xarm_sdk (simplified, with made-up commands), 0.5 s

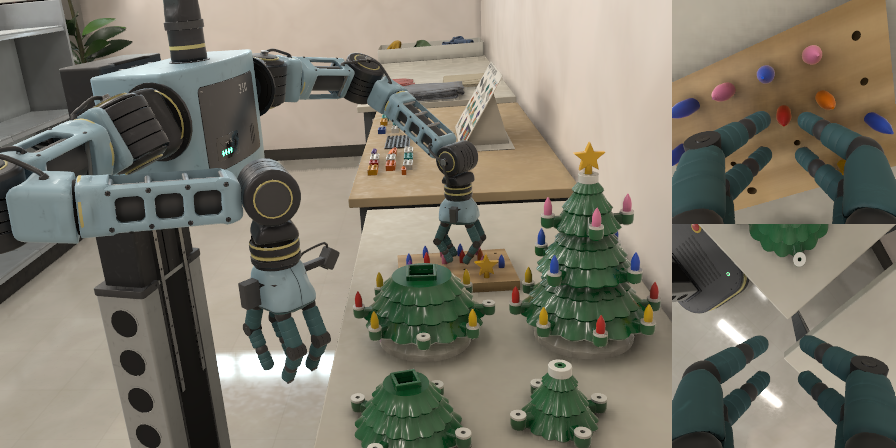R 346 -366 965, 0 0 -100, 87 -50 0, 26, tips 19 -21 131, 19 21 131, -19 21 131, -19 -21 131. L 441 365 809, 0 0 -100, 99 -11 0, 22, tips 18 19 131, 19 -19 131, -19 -19 131, -19 19 131. Base. Camera 679 -1049 1406, -33 88 -33, 94 32 -9
right.set_servo_cartesian([346.1, -366.3, 964.8, 179.9, 0.1, 59.9])
right.set_gripper_position(198)
right.move_thumb(18.7, -20.9, 131.0)
right.move_index(18.6, 21.3, 130.9)
right.move_middle(-18.6, 21.0, 130.8)
right.move_ring(-18.6, -21.2, 130.9)
left.set_servo_cartesian([441.2, 365.2, 808.8, 179.8, 0.0, 83.6])
left.set_gripper_position(171)
left.move_thumb(18.4, 19.3, 130.8)
left.move_index(18.6, -19.4, 131.4)
left.move_middle(-18.6, -19.0, 131.1)
left.move_ring(-18.6, 18.5, 130.8)
base.move(0.0, 0.0, 0.0)

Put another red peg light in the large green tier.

right.set_servo_cartesian([345.9, -366.3, 964.9, 179.9, 0.1, 59.9])
right.move_thumb(18.7, -20.5, 131.2)
right.move_index(18.6, 21.0, 131.0)
right.move_middle(-18.6, 20.3, 130.7)
right.move_ring(-18.6, -20.4, 130.9)
left.set_servo_cartesian([440.8, 365.3, 802.3, 179.8, 0.0, 83.6])
left.set_gripper_position(157)
left.move_thumb(18.4, 17.4, 130.8)
left.move_index(18.6, -16.4, 131.4)
left.move_middle(-18.6, -16.6, 131.1)
left.move_ring(-18.6, 16.6, 130.7)
base.move(0.1, 0.1, 0.0)
